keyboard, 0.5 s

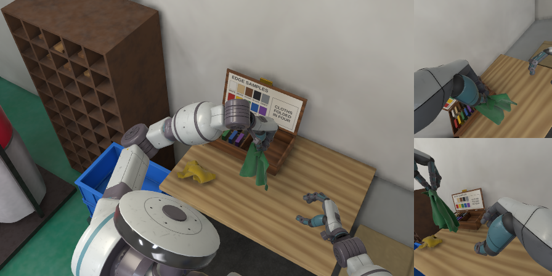R 355 1325 765, -61 62 50, 46 -24 85, 60, tips 21 18 153, 30 98 155, 6 98 154. L 196 1157 931, 0 100 0, -80 0 -60, 0, tips 19 -48 154, 31 -61 154, 6 -63 154. Base. Camera 1524, 0 77 64, 100 1 0

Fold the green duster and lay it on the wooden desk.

R> a18 w14 i1 e5 j7 L> a5 f1 w6 q5
